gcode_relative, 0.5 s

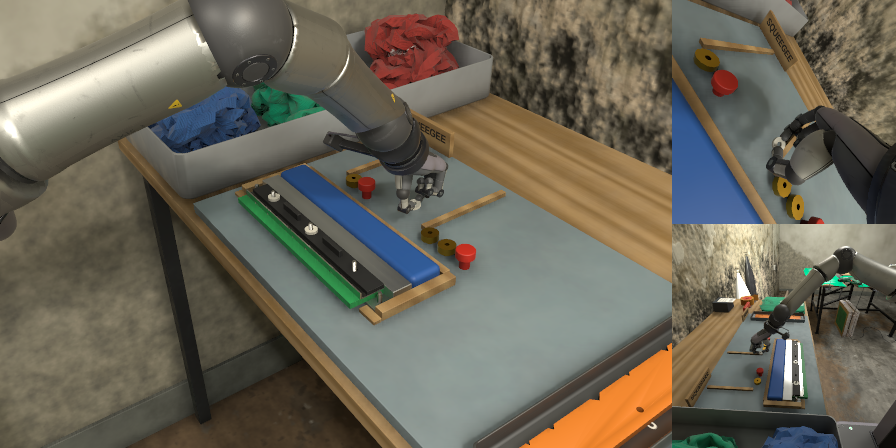R 625 -130 44, 0 0 -100, 97 26 0, 5, tips 15 26 91, 16 49 91, 6 38 53, -9 36 47. Base. Camera 85 -756 582, 44 69 -57, 83 -55 -3

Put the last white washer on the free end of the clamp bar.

G91 G1 X-5.2 Y-1.9 Z17.0 A0.1 B0.1 C-2.5 S0.0
